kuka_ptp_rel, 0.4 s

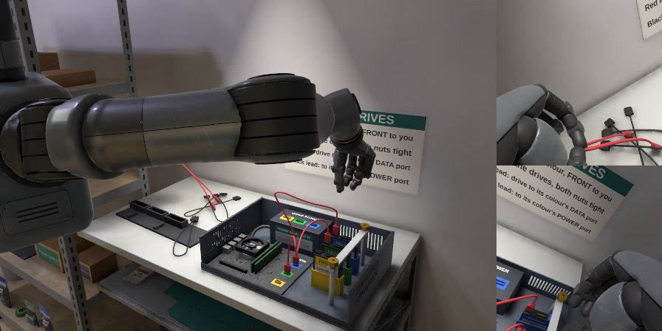R joints 81 73 -86 105 73 -44 52, 659 -194 278, -4 13 -99, 99 17 -2, 19, tips 17 29 123, 25 65 125, 6 64 125, -13 40 67. L joints -8 48 12 109 45 -60 27, 537 478 181, 16 -19 -97, -95 -29 -10, 0, tips 18 -38 107, 24 -50 109, 6 -44 66, -13 -42 58. Torso joints 713. Base. Camera 9 -790 636, 51 79 -34, 83 -55 -3

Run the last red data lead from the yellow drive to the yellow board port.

R: PTP_REL {A1 0.01, A2 0.07, A3 0.01, A4 0.10, A5 -0.04, A6 -0.01, A7 0.05}
R: GRIP(18.9)
L: PTP_REL {A1 7.48, A2 0.03, A3 -3.71, A4 2.24, A5 -6.06, A6 -7.05, A7 11.29}
